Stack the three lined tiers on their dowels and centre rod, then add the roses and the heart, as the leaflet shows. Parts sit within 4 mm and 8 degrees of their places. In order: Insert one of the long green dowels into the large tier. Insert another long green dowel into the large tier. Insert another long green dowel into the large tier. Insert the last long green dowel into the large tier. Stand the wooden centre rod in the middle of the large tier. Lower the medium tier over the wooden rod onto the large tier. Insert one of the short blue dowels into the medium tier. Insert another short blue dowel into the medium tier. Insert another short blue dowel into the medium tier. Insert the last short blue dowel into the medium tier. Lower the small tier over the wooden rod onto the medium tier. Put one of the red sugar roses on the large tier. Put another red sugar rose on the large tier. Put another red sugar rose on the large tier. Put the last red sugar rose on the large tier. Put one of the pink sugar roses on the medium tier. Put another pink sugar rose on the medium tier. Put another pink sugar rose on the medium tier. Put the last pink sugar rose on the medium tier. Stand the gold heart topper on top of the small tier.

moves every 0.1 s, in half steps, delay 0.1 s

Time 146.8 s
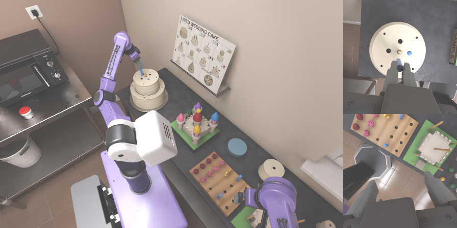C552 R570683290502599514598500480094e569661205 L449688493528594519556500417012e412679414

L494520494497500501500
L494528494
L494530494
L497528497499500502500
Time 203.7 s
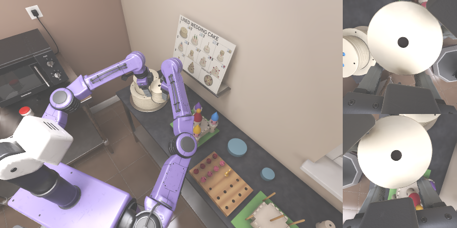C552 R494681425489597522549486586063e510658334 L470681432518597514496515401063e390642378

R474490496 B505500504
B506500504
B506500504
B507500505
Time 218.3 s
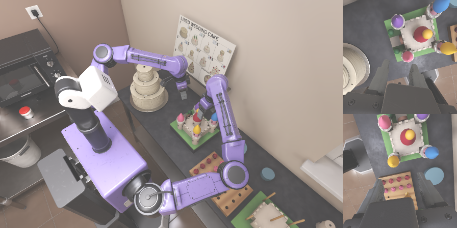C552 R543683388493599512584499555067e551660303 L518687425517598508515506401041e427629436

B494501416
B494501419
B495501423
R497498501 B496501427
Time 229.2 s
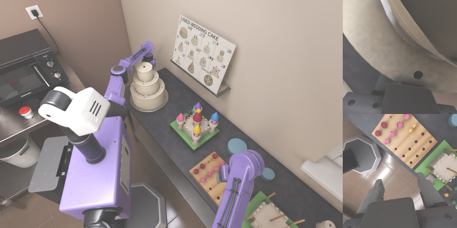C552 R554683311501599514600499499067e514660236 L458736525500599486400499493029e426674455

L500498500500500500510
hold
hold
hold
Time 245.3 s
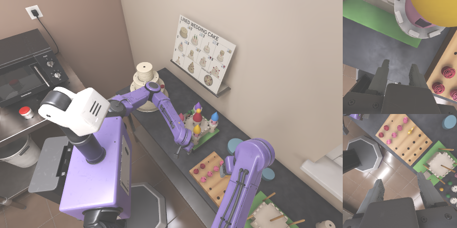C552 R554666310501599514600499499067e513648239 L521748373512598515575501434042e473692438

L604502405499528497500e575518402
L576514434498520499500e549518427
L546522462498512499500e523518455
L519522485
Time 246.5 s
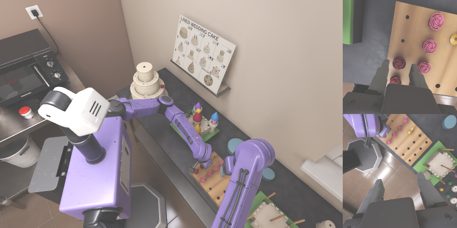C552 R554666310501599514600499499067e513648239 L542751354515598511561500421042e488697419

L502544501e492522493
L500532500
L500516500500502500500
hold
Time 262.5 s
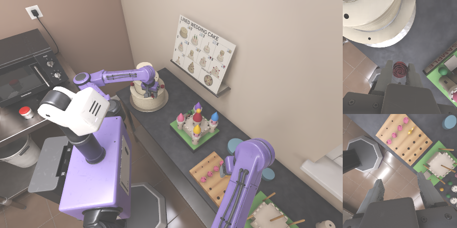C552 R554666310501599514600499499067e513648239 L467718457506598518596499471029e381671434

L418548566502494501500
L447540542
L474526521
hold
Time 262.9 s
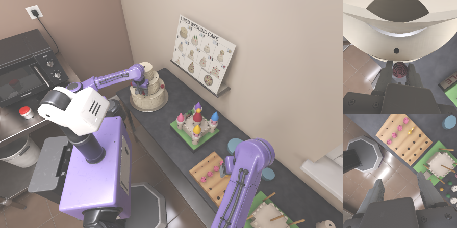C552 R554666311501599514600499499067e513648239 L452726469506598518597499475029e373677424

hold
L498500499
Le502504501
hold
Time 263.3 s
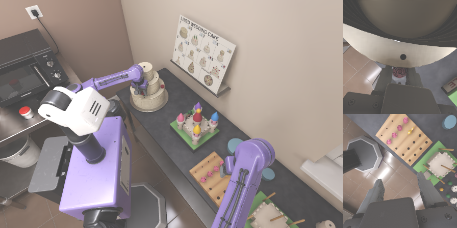C552 R554666310501599514600499499067e513648239 L451727470505598519597500475029e372678423

hold
hold
L504506501
L505514504
L505524504
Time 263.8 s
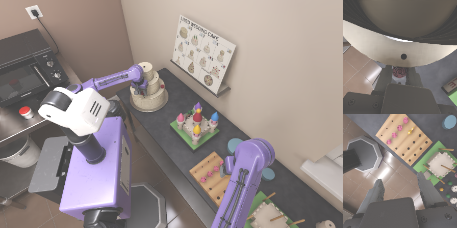C552 R554666310501599514600499499067e513648239 L451727470505598519597500475029e372679423

L501530503
L500534500
L500536500e503518497
L500526500e501516496
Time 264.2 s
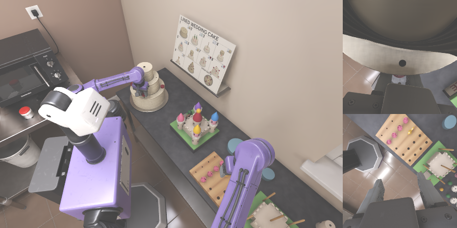C552 R554666311501599514600499499067e513648239 L451732471505598519597500475029e373680423

L500514500
hold
hold
hold
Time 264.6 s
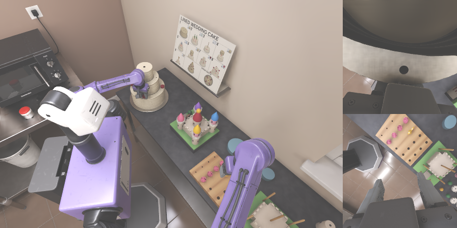C552 R554666310501599514600499499067e513648239 L451736471505598519597500475029e373682423

L500500500500500500510
hold
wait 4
L501480498
L506462496
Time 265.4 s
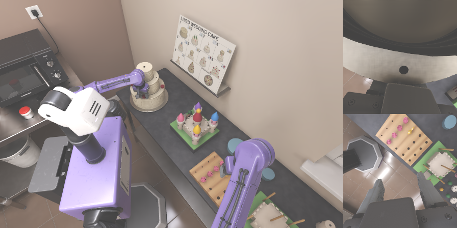C552 R554666310501599514600499499067e513648239 L451736471505598519597500475039e373682423

L528440479
L557430461500502500500e526462542
L593432440e551454569
L618440427499504502503e572456588
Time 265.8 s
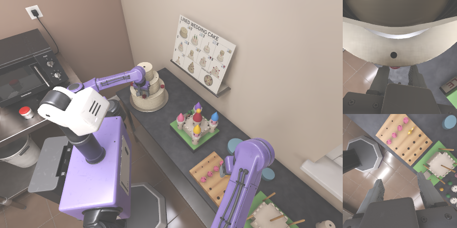C552 R554666310501599514600499499067e513647239 L455727468505598519597500475039e374678426

L633452419499506502500
L639456414
L640456417498504499500
L640454419499504497500
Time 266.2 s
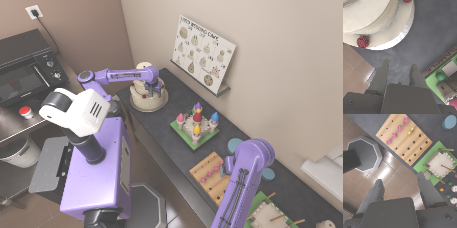C552 R554666311501599514600499499067e512648239 L476718455505598519596501472042e390670442

L641450421
L642446424
L641444426500502500500e678494528
L641442428e678494507
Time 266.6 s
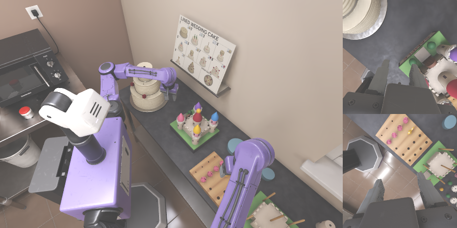C552 R554666310501599514600499499067e512648239 L500709442505598518596500471042e417667454

L641442426e674490489
L641446421501502498500
L639456414
L636468409
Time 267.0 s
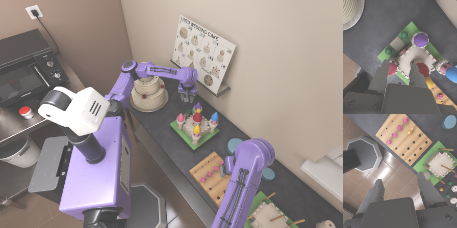C552 R554666310501599514600499499067e513648239 L524700429505598518595501470042e448666454

L629492401
L621514392
L605542382
L589566379
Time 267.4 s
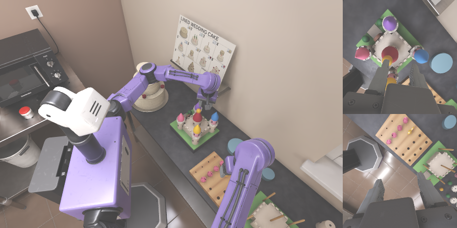C552 R554666310501599514600499499067e513648239 L547697413504598518595501470042e473662442

L573588378e583534419
L561600381e572544420
L550610384499500497500e562552419
L542616388e551552420
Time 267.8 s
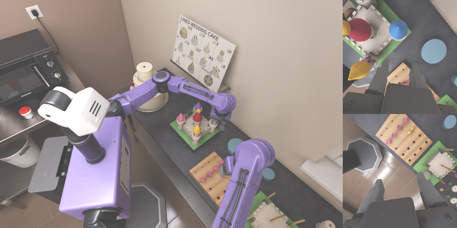C552 R554666310501599514600499499067e513647239 L561710392504598518595501470042e489666428

L535622390e543556417
L530626394e539560412
L526628399e532562407
L521622408e522560411
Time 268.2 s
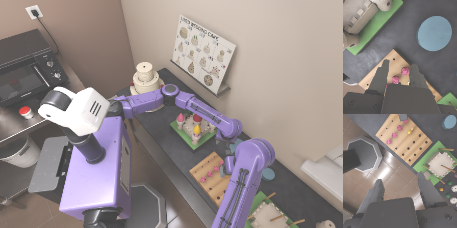C552 R554666310501599514600499499067e513648239 L568730373504598518595501470042e498675413

L515602433e512548430
L509576459e504536455
L505544485
L501520496
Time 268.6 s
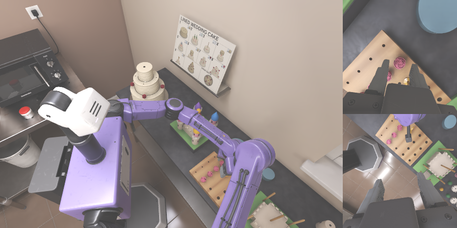C552 R554666310501599514600499499067e513647239 L571748359504598518595501470042e501683399

hold
hold
hold
L500516500
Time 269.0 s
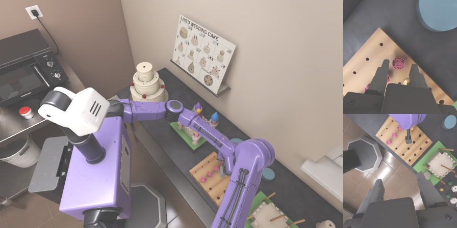C552 R554666310501599514600499499067e513648239 L571750359505598518595500470042e501685398

L500532500
L499546502501502498500
L499546502
L498534499
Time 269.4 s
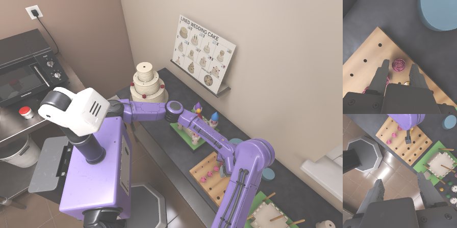C552 R554666310501599514600499499067e513648239 L571754359506598518595500470042e501686397

hold
L500504500
L500500500500500500494
hold
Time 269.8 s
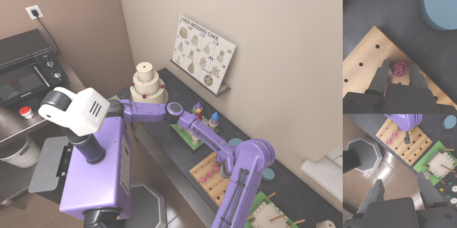C552 R554666310501599514600499499067e513648239 L571759359506598518595500469042e501688397

hold
hold
L500500500500500500491
hold
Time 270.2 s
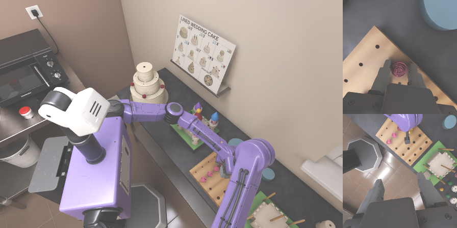C552 R554666310501599514600499499067e513648239 L571759359506598518595500469036e501688397

hold
hold
L499480502500500500497e498498508
L497456501
L496416501500496500500
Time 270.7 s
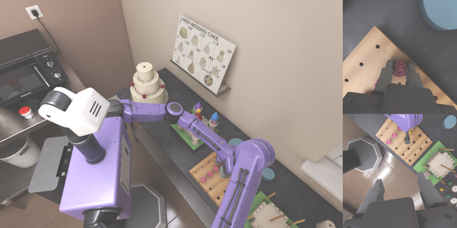C552 R554666310501599514600499499067e513648239 L571757359506598518595500469029e501688397

L492382499500492500500e507446525
L478358503500480500500e503434537
L463358503500468500500
L455388504500462500500e499416535
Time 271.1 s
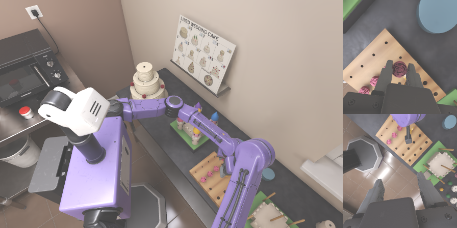C552 R554666310501599514600499499067e513648239 L569738359506598518597499476029e501680401

L453426502501462503500e496382520
L453456504501462503500e491350501
L453466508501462503500e482332484
L448474513499458502500e467326464
